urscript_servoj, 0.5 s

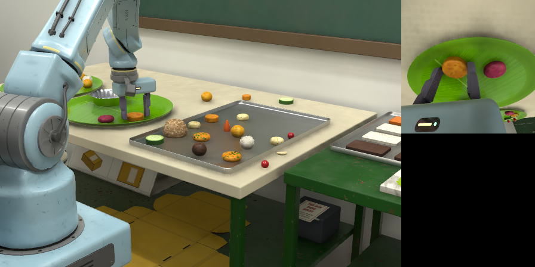R joints -14 44 25 96 -38 52 -32, 531 271 23, 0 0 -100, -93 37 0, 51. Torso joints 402. Camera -417 -755 435, 73 60 -32, 63 -77 0
servoj([-0.2390, 0.7716, 0.4292, 1.6822, -0.6674, 0.9139, -0.5602])
rq_move(75)
set_torso([0.402])

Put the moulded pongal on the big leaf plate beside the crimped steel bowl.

servoj([-0.1609, 0.6665, 0.4557, 1.7465, -0.6383, 0.9569, -0.6299])
rq_move(15)
